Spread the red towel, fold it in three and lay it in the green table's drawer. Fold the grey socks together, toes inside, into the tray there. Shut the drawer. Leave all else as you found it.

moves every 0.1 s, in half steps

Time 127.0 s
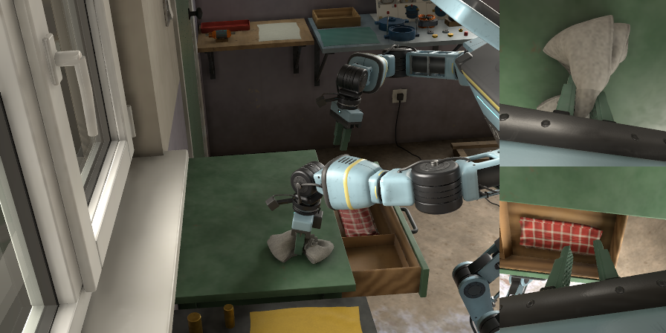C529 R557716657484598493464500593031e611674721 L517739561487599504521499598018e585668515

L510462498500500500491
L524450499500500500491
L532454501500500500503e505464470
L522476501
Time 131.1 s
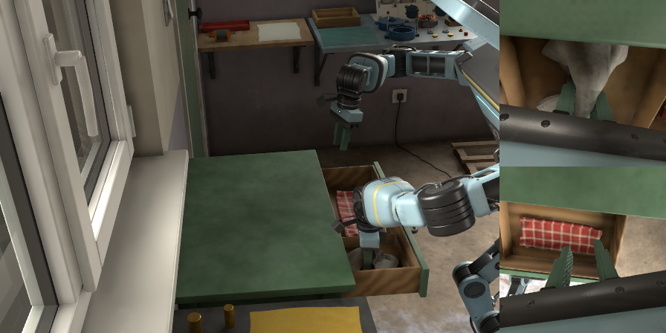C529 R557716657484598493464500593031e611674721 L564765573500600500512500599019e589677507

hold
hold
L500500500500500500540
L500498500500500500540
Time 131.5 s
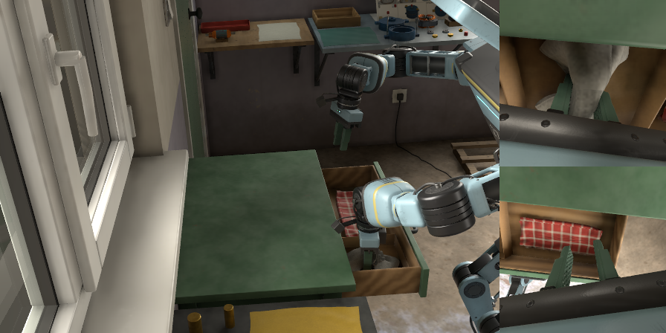C529 R557716657484598493464500593031e611674721 L564765573500600500512500599027e589677507

L500498500500500500540
L500496500500500500540
L500494500500500500540
L500492500500500500530
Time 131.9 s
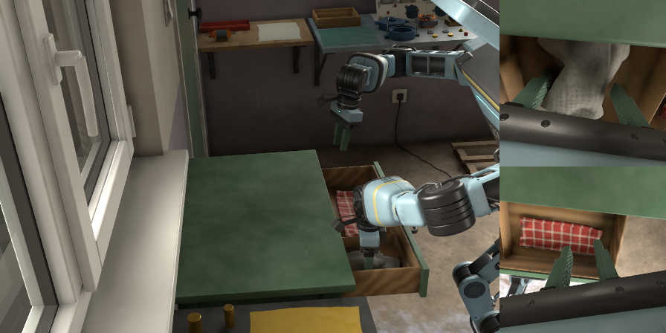C529 R557716657484598493464500593031e611674721 L564764573500600500512500599092e589676507

L500492500
L500492500
L500488500
L500476500
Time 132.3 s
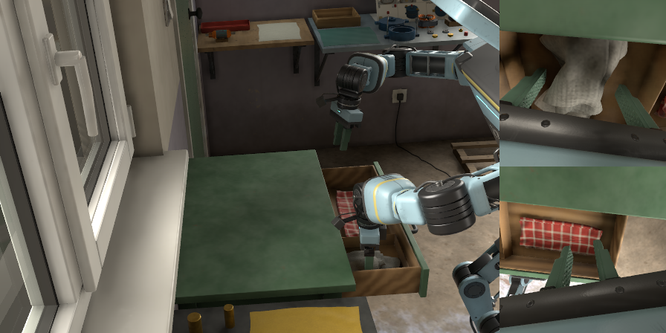C529 R557716657484598493464500593031e611674721 L564762573500600500512500599100e589675506

L500462500
L502444500
L504430500e498456488
L514424500e500450484
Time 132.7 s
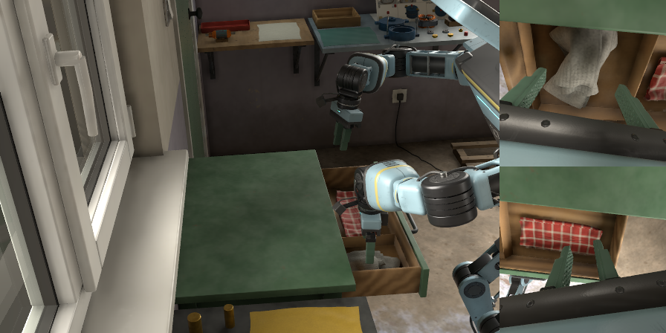C529 R557716657484598493464500593031e611674721 L564751573499600500512500599100e589669504

L526426501e502456484
L530442501e504470484
L524460501e502476492
L512482500
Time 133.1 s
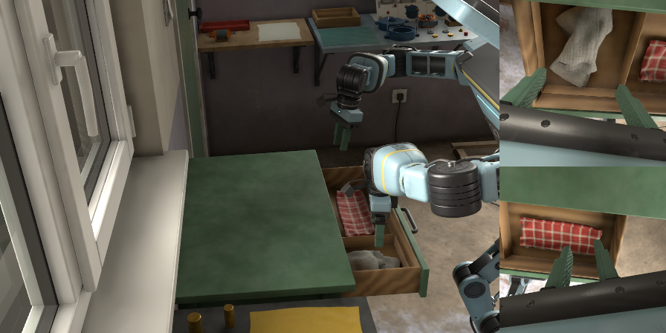C529 R557716657484598493464500593031e611674721 L570738573499600500512500599100e589661501

L504496500
hold
hold
L498504500500500500460
L496508500500500500460
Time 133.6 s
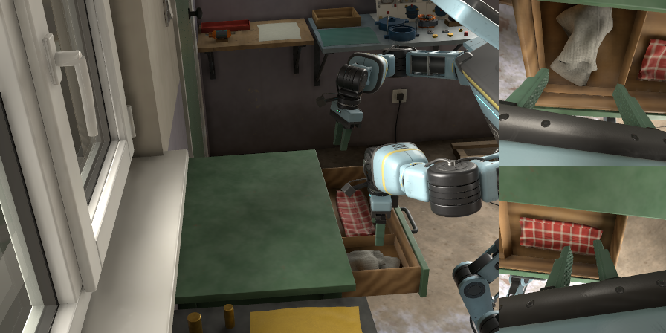C529 R557716657484598493464500593031e611674721 L570738573500600500512500599086e589661501

L494512500500500500460
L490514500500500500460
L490516498500500500460
L490516498500500500464
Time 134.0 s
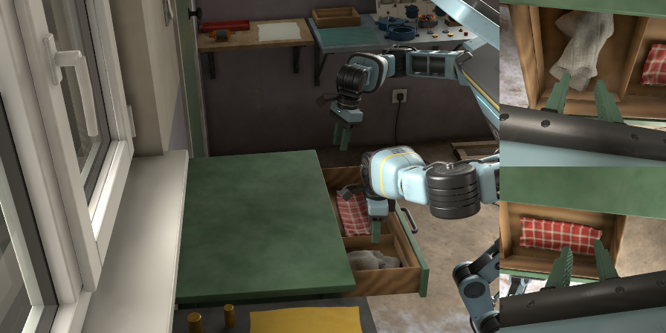C529 R557716657484598493464500593031e611674721 L568741572500600500512500599029e589662501

L490516498
L490518500
L492526500
L492536500
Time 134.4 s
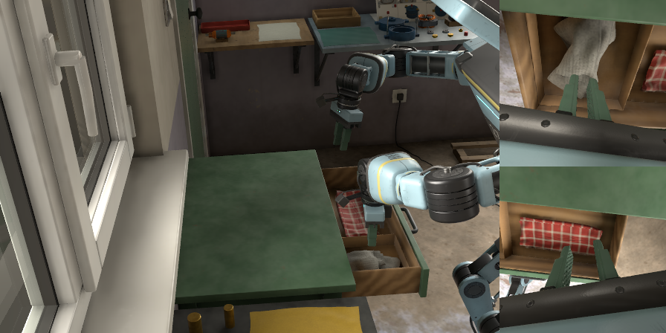C529 R557716657484598493464500593031e611674721 L566746572500600500512500599014e589665502

L492544500
L492548500500500500512
L496548500
L498542500500500500518e500518510
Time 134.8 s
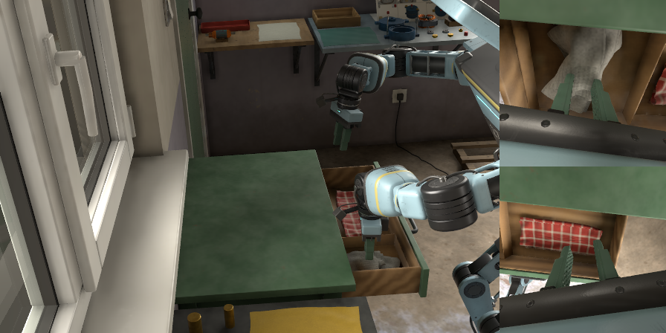C529 R557716657484598493464500593031e611674721 L565756572500600500512500599033e589671504

L498536500
L498530500
L500524500
L500512500
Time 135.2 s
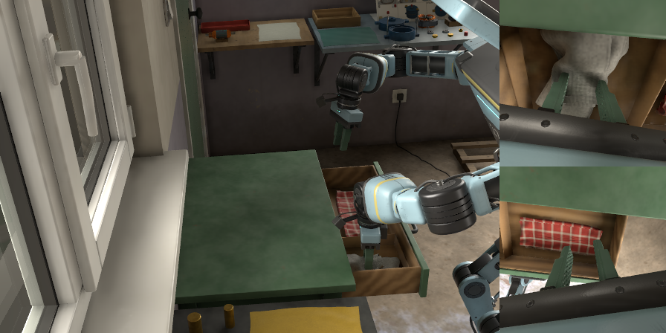C529 R557716657484598493464500593031e611674721 L564762572500600500512500599040e589674506

L502498500
L502480500
L502456500
L504436500
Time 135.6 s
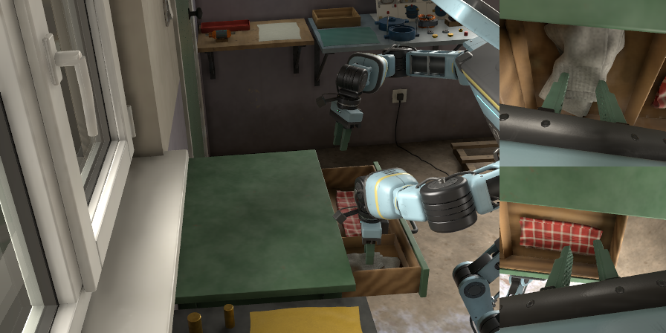C529 R557716657484598493464500593031e611674721 L565755572500600500512500599040e589672505

L518422501e501450480
L532418501e503448478
L534428501e505458480
L528448499e504470486
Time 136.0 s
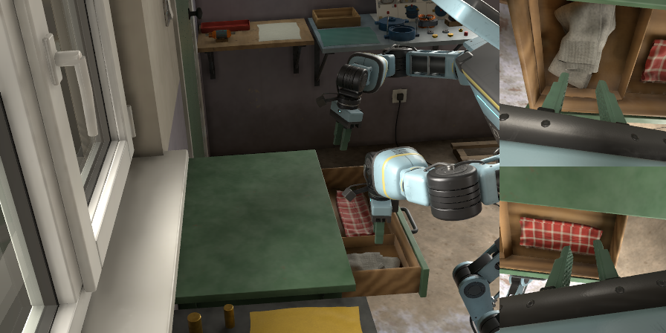C529 R557716657484598493464501593031e611674721 L571740572500600500512500599040e589663501

L514474498
L504492500
hold
hold
L516500506500498502460
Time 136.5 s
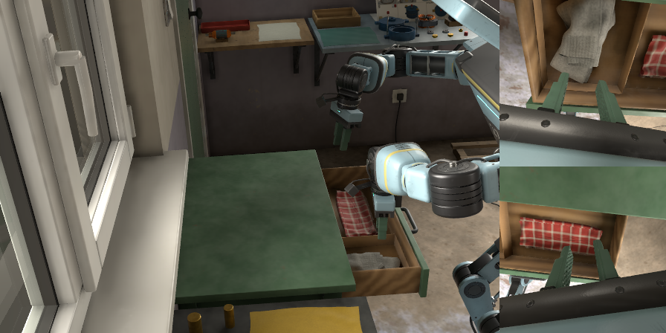C529 R557716657484598493464500593031e611674721 L572737572500600500512500599040e590661500

L536500513500496506500
L561500522500492510500
L579498530502490514500
L591498533502488514500e489502534
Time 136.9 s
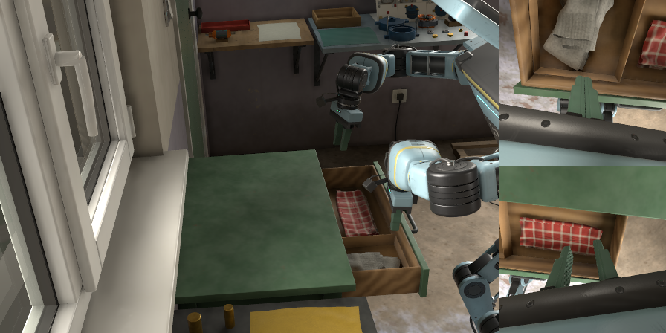C529 R557716657484598493464500593031e611674721 L584737577493600500507500600000e589661502

L591502533500488516500e483504547
L583516533499490518500e482520563
L571536528499492518500e484536568
L547558521501494520500
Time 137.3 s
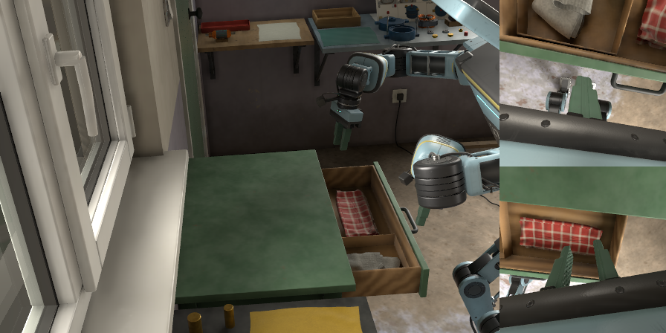C529 R557716657484598493464500593031e611674721 L600739583481598500500500600000e585665514

L526576515499498520500
L506578508499500520500
L492572502499500518500e505548528
L476550499500500514500e504524512
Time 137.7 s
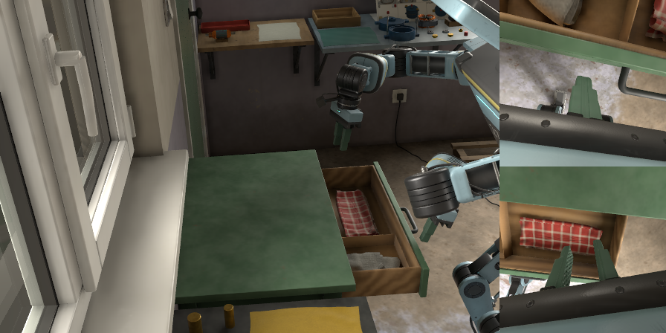C529 R557716657484598493464500593031e611674721 L604757585466594499498500600000e586677523

L462528499500500510500e502506500
L440510498500500510500e498490488
L424504498500500514500e496484488
L402500497501500522500e498484490
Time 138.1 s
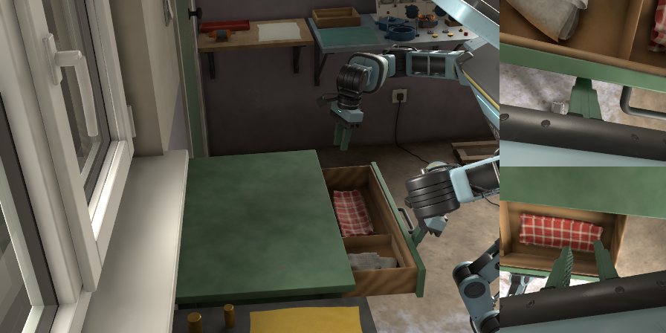C529 R557716657484598493464500593031e611674721 L594760585459591499499500600000e586677523

L386498499501498526500e498484494
L382498498499498528500e498488498
L382496498499500528500e498490502
L386496499499500528500e498492502
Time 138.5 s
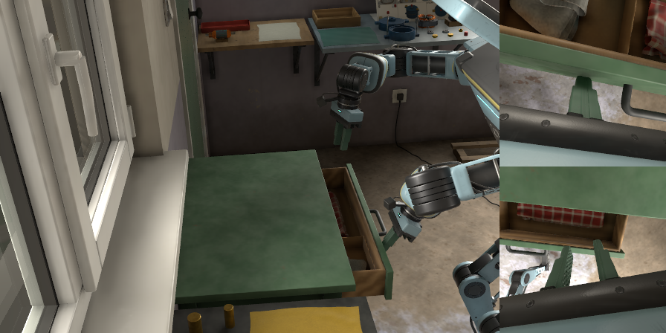C529 R557716657484598493464500593031e611674721 L573761585444583499498500600000e585675522

L392494499499500526500e498494504
L406494501499500518500e498494504
L420492502502500512500e500496502
L442492502e500494502
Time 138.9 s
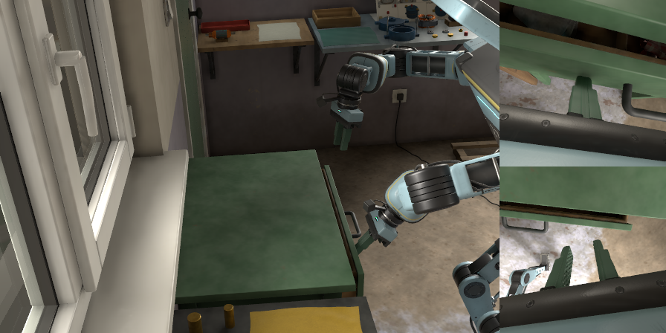C529 R557716657484598493464500593031e611674721 L556761584435576499498500600000e585674522

L458494501
L474494501
L482494501
hold
hold
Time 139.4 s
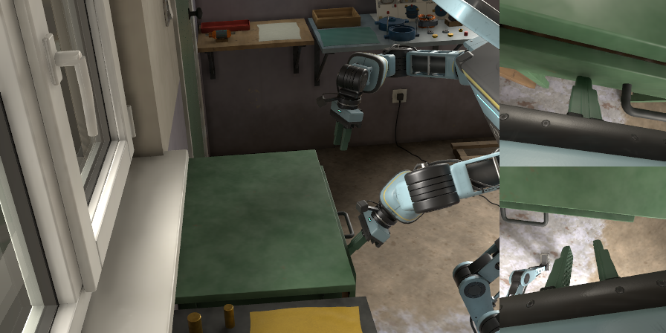C529 R557716657484598493464500593031e611674721 L552761584435576499498500600000e585674522

L482494501
L478494501
L476494501
L474494503
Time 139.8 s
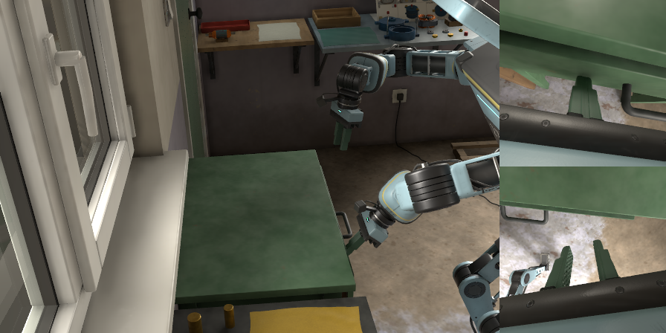C529 R557716657484598493464500593031e611674721 L550761584435576499498500600000e585674522

L474494503
L474492503
L476492501
L474494501
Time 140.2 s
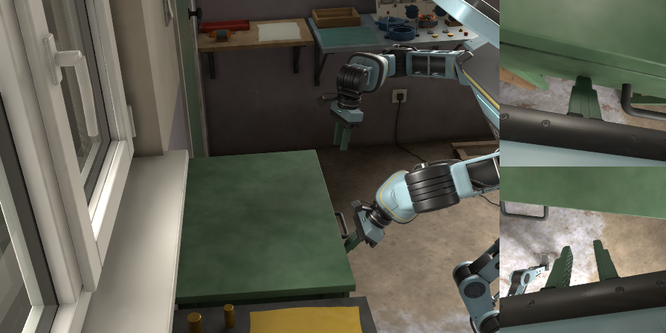C529 R557716657484598493464500593031e611674721 L548761584435576499499500600000e585674522

L474494501
L474494501
L474492503
L474492503
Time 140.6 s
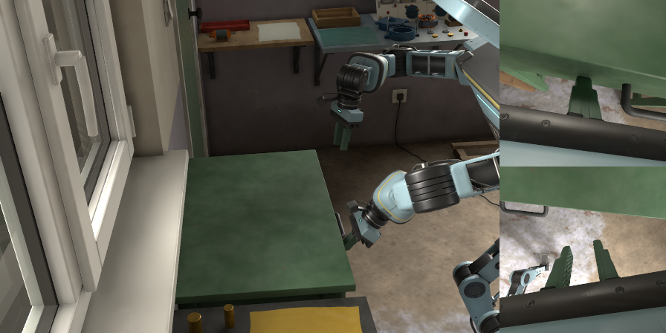C529 R557716657484598493464500593031e611674721 L545761584435576499498500600000e585674522

L474492503e498492506
L472492501e498492506
L498502500500500500500
hold
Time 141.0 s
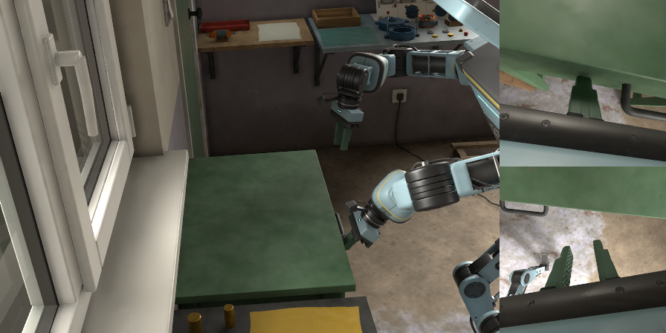C529 R557716657484598493464500593031e611674721 L545761584436576499498500600000e585673522

hold
hold
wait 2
L498498500
L506496500
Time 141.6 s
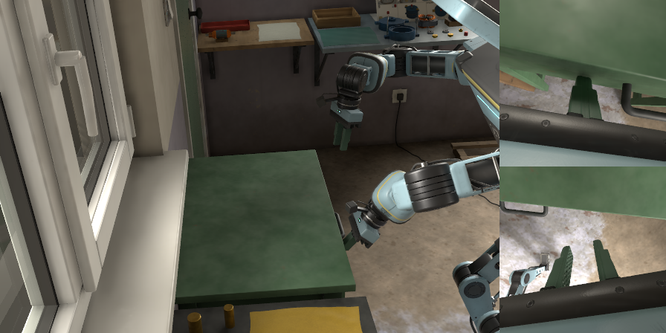C529 R557716657484598493464500593031e611674721 L545761584435576499499500600000e585673522

L518490501
L536484499500500498500
L548474493500502496540e498478486
L553462482500504490540
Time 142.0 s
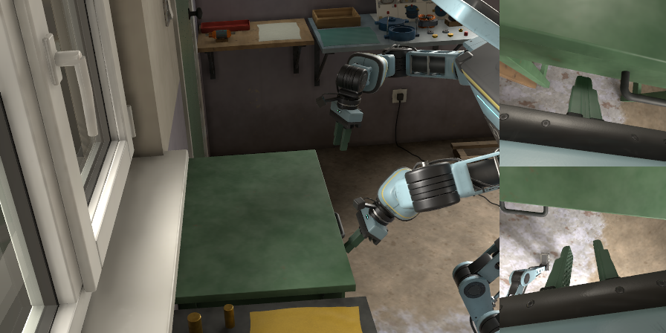C529 R557716657484598493464501593031e611674721 L552758584436577499499500600005e585671520

L553452468499506482540
L547442457499510476540
L544436447499512472527e518424427
L544434443499512468500e526418425
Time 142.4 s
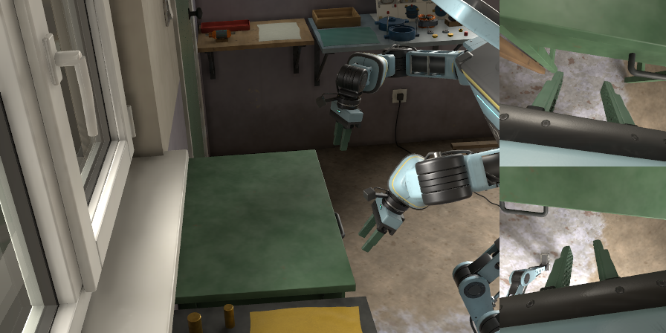C529 R557716657484598493464501593031e611674721 L562746575449586502506501600060e587658507

L544434443497512468500e532424431
Re500504500 L542436447497510470500e536432435
L535442453499510474500e540442439
Re500498500 L527456465501508480500e533460457
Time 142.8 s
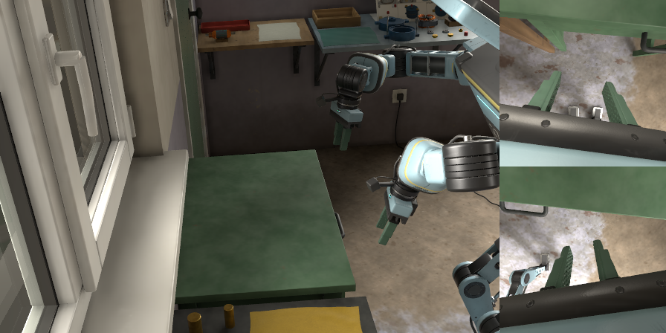C529 R557716657484598493464501593031e611675721 L570734564466594503513501599060e595643493

L519472477500504486500
L506484490
hold
L500500500
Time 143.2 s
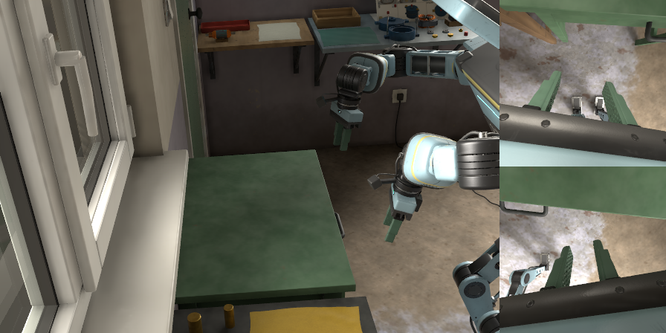C529 R557716657484598493464501593031e611674721 L573729560474596505515499599060e598641489

hold
hold
hold
hold
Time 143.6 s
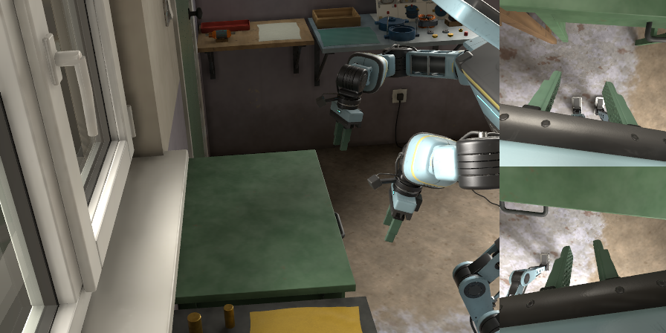C529 R557716657484598493464500593031e611674721 L573729560474596504515500599060e598640489

hold
hold
hold
hold
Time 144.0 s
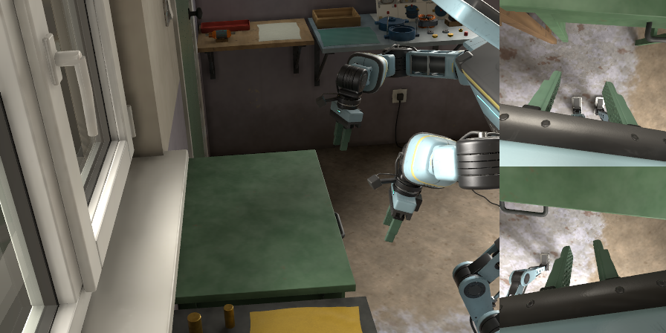C529 R557716657484598493464500593031e611674721 L573729560474596504515500599060e598640489

done
